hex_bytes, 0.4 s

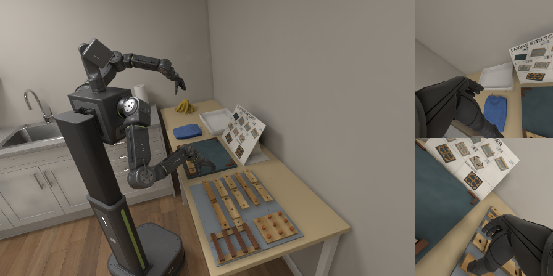R -72 779 1014, 0 100 1, 95 0 30, 61, tips 13 3 105, 18 76 106, 4 76 105, -10 76 102, -23 76 91. L -213 405 1409, 0 100 0, -50 0 -86, 81, tips 13 10 103, 18 -89 104, 3 -90 105, -11 -90 102, -24 -88 86. Base. Camera 1682, -4 48 88, 100 8 0

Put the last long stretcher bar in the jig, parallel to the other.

3429208438008008003E8800800800800800800800800800800800800800800800800800800800800800000800800800800800800800800800800800800800800800800800800
